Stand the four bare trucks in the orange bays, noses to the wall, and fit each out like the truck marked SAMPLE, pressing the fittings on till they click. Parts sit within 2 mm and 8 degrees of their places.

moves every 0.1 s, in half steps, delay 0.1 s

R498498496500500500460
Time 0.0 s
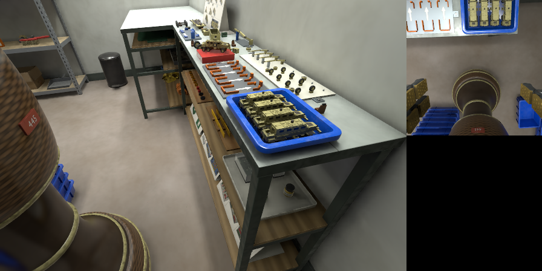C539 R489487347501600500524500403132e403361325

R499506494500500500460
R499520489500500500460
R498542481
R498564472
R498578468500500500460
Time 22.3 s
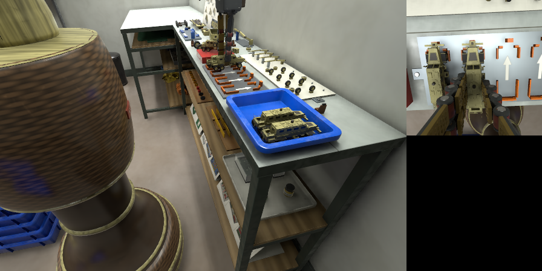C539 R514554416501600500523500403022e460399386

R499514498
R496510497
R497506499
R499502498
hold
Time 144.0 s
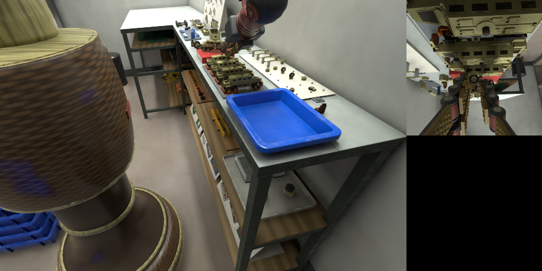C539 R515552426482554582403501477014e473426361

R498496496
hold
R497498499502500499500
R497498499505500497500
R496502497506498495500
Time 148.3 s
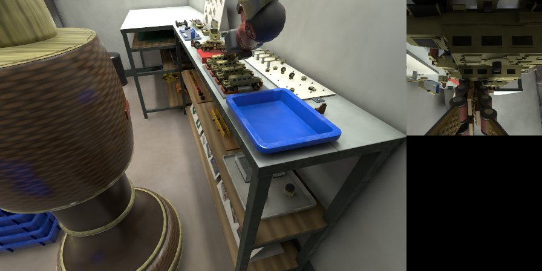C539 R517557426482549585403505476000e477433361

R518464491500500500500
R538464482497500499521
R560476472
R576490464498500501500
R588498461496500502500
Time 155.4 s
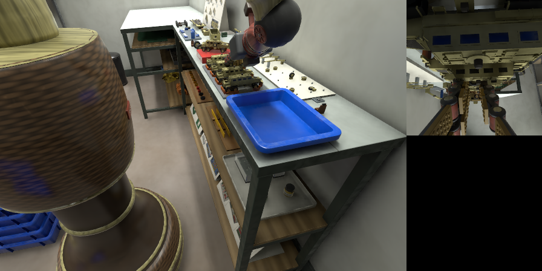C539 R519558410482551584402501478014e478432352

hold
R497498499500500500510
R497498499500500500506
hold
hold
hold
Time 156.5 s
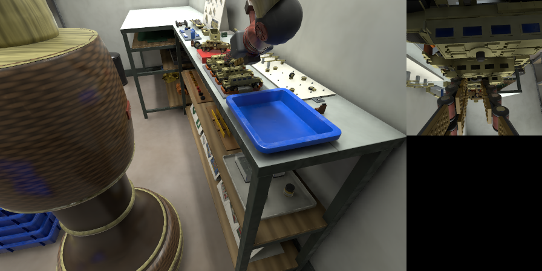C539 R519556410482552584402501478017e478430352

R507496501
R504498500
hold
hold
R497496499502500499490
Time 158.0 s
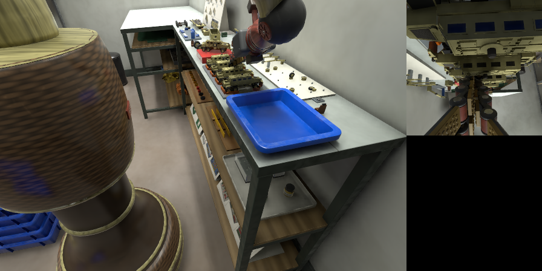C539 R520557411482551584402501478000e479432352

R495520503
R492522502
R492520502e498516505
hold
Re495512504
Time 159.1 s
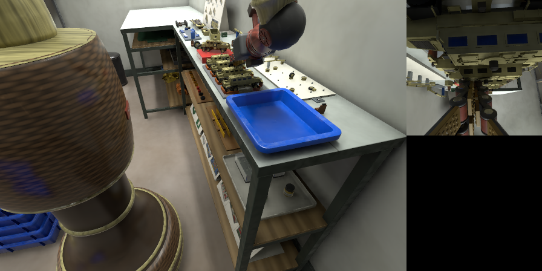C539 R521557411481550585402501478000e479433352

R545468483
R571480473499500498521
R590490466497500499500
R598496464
R601496465497500499500
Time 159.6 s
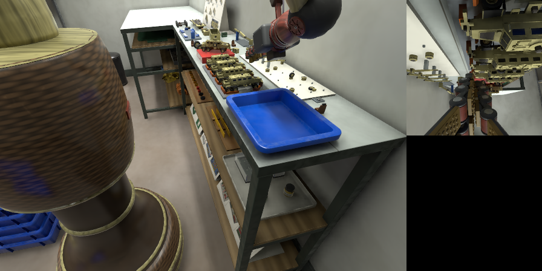C539 R538552405481551584403501478001e486437348

R599498466496500500500
R597502467496500500500
R580512473
R553520481
R524518491499502498500
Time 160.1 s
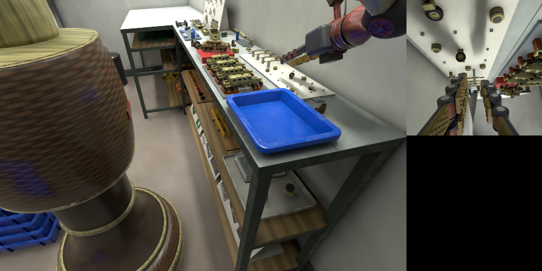C539 R563555396480553583403500477021e498451345

R505506497
hold
hold
hold
hold
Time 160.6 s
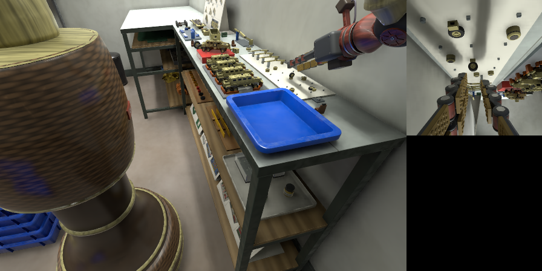C539 R565557395481553583403500477021e498452344

R499498503
R499498503
R497498504
hold
hold
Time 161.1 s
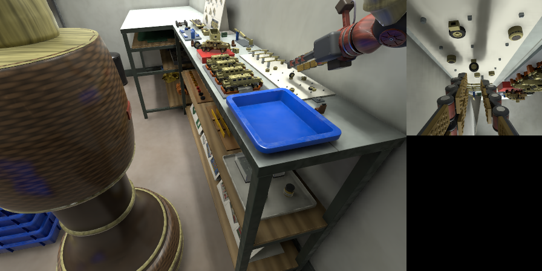C539 R566557396481553583403500477021e498452345

hold
R497510499
R497522499
R498526501
R500518500499500498500
hold
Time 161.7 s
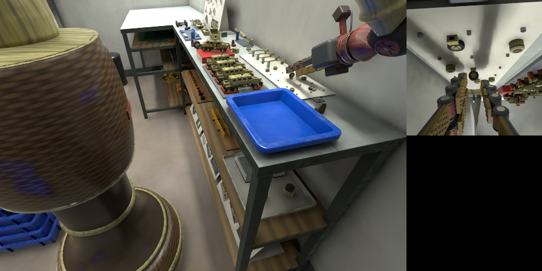C539 R566562396481553583403500477021e499456345

R496498500
hold
R498496501500500500487
hold
R498498501
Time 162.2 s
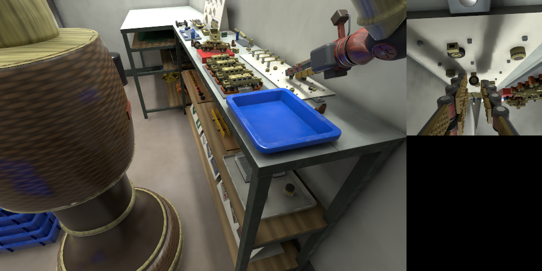C539 R566563396481553582403501477021e499456345

hold
hold
hold
hold
hold
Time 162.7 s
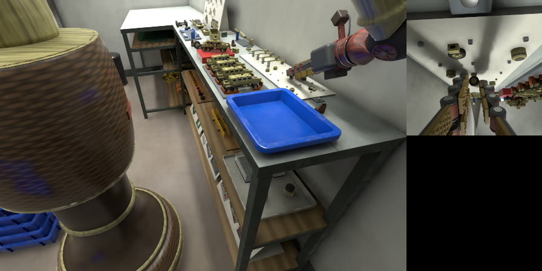C539 R566563396481553582403501477015e499456345

hold
hold
hold
R496482502e499504503
R491468500e494490501
R468458498
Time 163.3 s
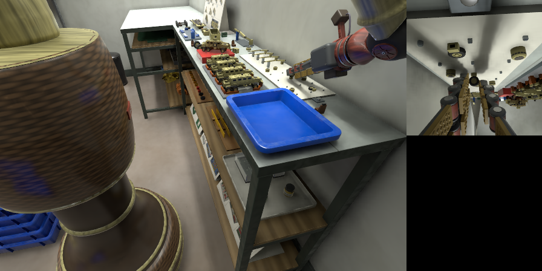C539 R565561396481553582403501477014e498454345

R444454498
R421466497
R412476497
R408488497500498500500
R407494495
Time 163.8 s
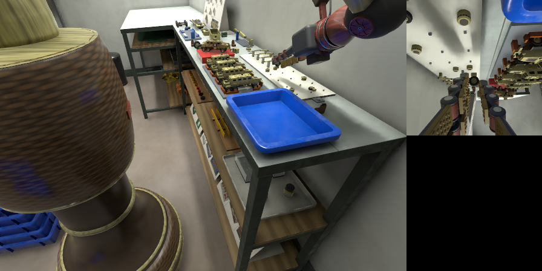C539 R548553395482554583402501478014e487437344

R404496494498498501500
R405496496e458468500
R420496498500500500500e464480499
R444498498
R472498498500498500500
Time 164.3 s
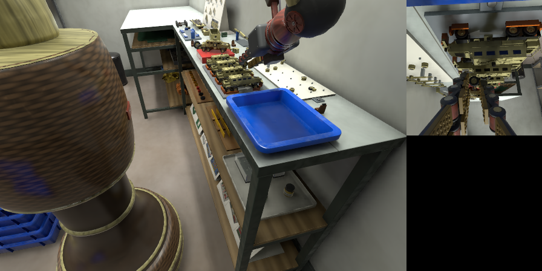C539 R524552394483554582402502479014e476428343

hold
R498498501
hold
R496496500
hold
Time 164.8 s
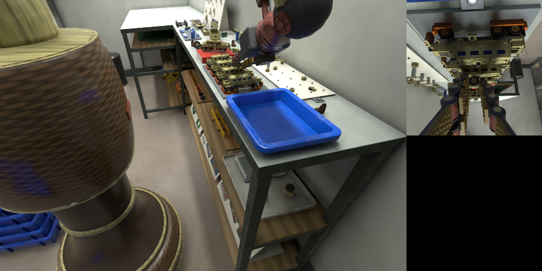C539 R523552394482554582403502478014e476428343

R497496499
R496496497
hold
hold
hold
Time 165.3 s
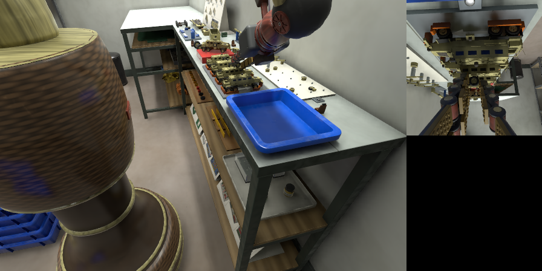C539 R522552393482554582403502478014e476428343

R498506501
R501514502
R501518502
R498516501
R497512499
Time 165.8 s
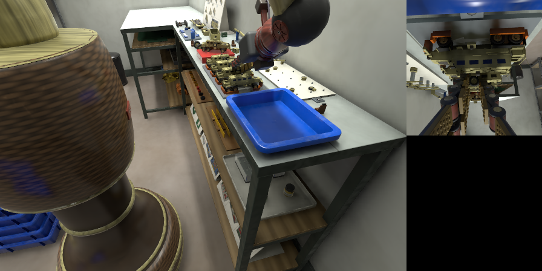C539 R522556393482554582403502478014e477431343

R497506499
R497502499
R498502501
R498500501
hold
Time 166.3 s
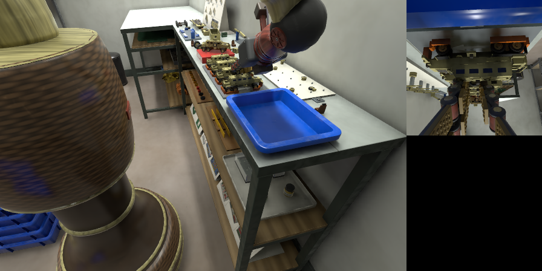C539 R522558393482554582403502478014e478432343

hold
hold
hold
R498498501
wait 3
R498498501500500500510
R498496501500500500506
hold
hold
R498498501
hold
R498496501
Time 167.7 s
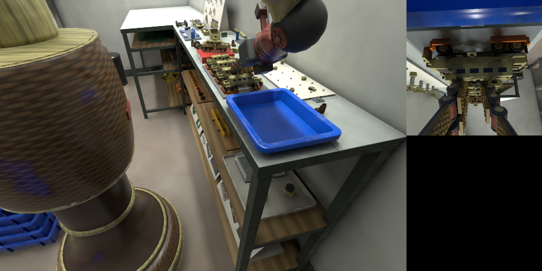C539 R522558393482554582403502478021e478432343

R499490503
R503482505500500500489
R505484506
R507494506
R505498502
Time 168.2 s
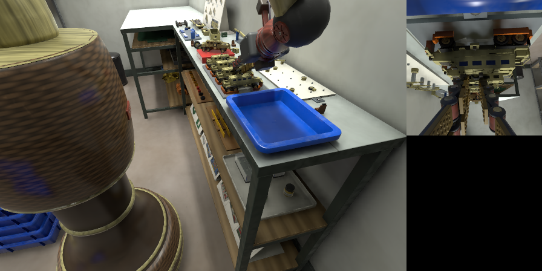C539 R523556394482554582403501478009e478431344

hold
hold
R497496499499500498490
hold
R498498501500500500500
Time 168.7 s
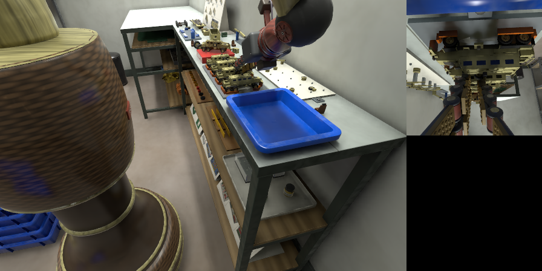C539 R524556394482555582403502478010e478431344

R498498501
hold
hold
hold
R497502499
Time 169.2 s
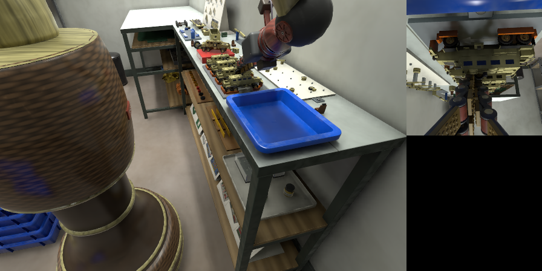C539 R524556395482554582403502478000e478431344

R496510502
R496516502
R495522503
R495520503
R493520503
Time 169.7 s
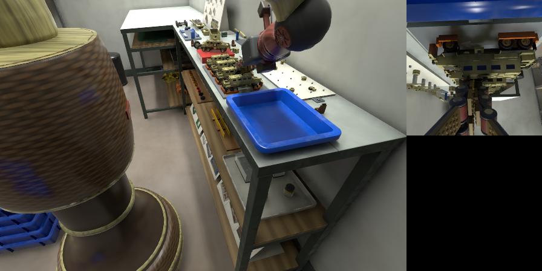C539 R524557395482554583403502477000e479433344

hold
hold
R496496502497500499500
R500476500
R516468497489500496500
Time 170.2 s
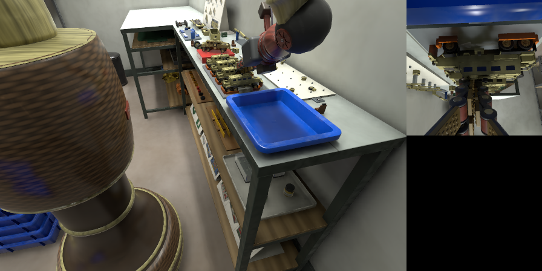C539 R524557394482553583403502478000e479432343

R529470491480498494521
R541480487472496493500
R549490486469496490500
R555492485466498489500
R556492482464498490500
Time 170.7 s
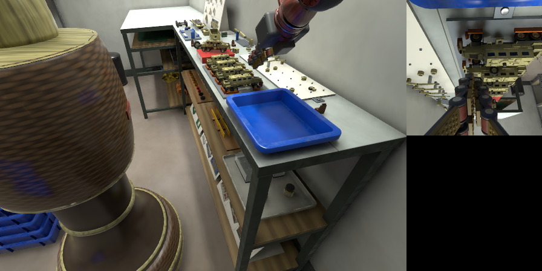C539 R533552392484569571403503475001e477424347

R556492482464496490500
R554494483464496490500
R553494486464498490500
R553494486466498489500
R552496484466498489500
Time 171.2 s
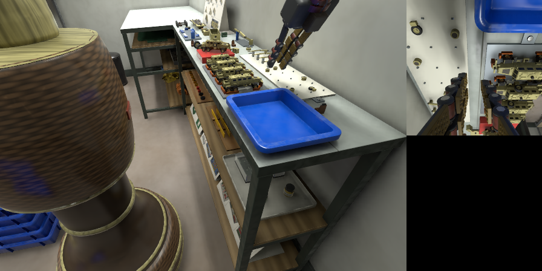C539 R551551388490590542404503472021e478419356

R552496484464498490500
R555498485464496490500
R553506486464496490500
R550516485464498490500
R546526485469498490500
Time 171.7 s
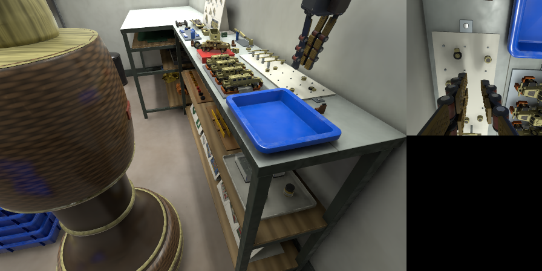C539 R566551384498599511405501469021e483422365

R531534490479498492500
R513536494488498497500
R502520495
R496504497499500498500
R496496497
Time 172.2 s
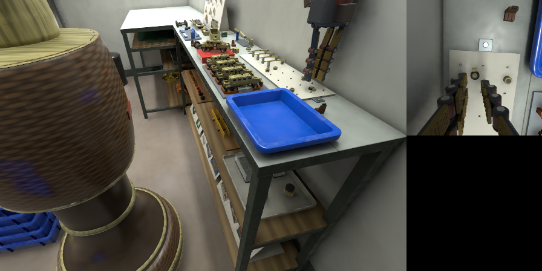C539 R573559382502600497406500467021e487428368

hold
hold
hold
R498498496
R498498496
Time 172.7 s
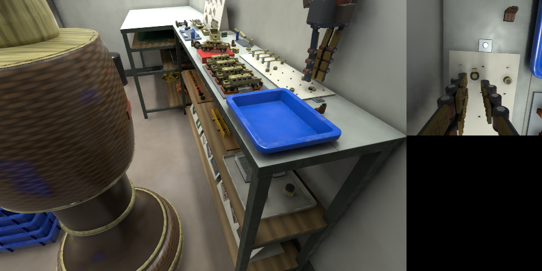C539 R573559382502600497406501467021e487428368

R498498496
hold
hold
hold
R497510499
R497522499
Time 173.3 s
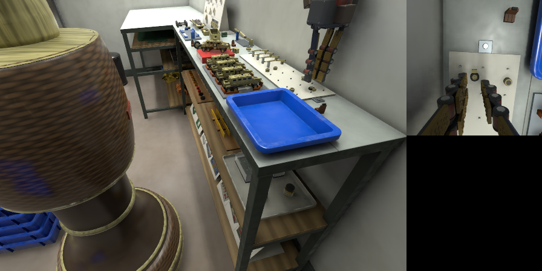C539 R573559382502600497405501467021e487428368

R497524499
R497518499
hold
hold
hold
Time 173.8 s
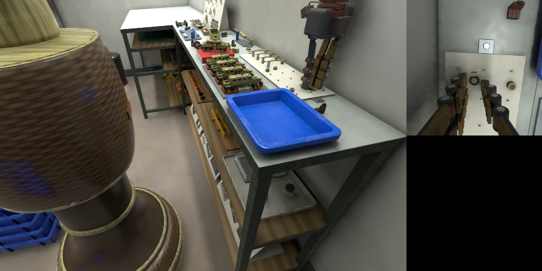C539 R572565382502600497405501467021e488431369

R499498498500500500487
hold
hold
hold
hold
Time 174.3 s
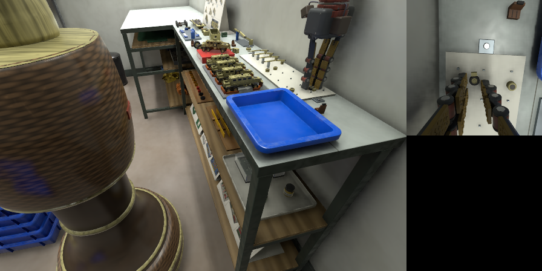C539 R572565382502600497405501467018e488431369

hold
hold
hold
hold
hold
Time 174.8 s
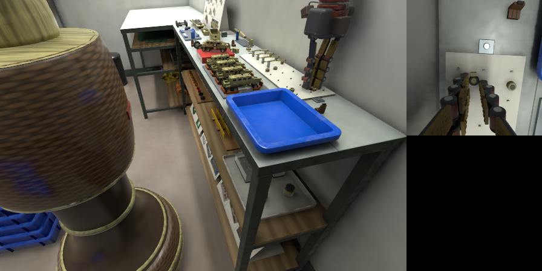C539 R572565382502600497405501467015e488431369

hold
hold
R497494499
hold
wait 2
R499482498
